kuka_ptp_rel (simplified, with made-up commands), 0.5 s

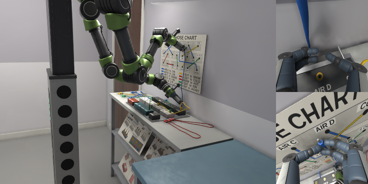R joints -34 23 111 -2 -54 123, 675 72 1279, 88 -11 -47, -25 -93 -27, 0, tips 0 -8 129, 12 13 132, -12 2 129. L joints -7 14 71 58 -62 40, 671 38 907, 70 -26 -67, -35 -94 0, 16, tips 0 17 129, 12 -16 131, -12 -16 130. Torso joints 744. Base. Camera -215 -1118 1334, 41 88 -24, 91 -42 3

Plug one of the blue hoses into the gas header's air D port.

R: PTP_REL {A1 -0.03, A2 0.47, A3 0.12, A4 -0.02, A5 -0.59, A6 0.00}
R: GRIP(0.6)
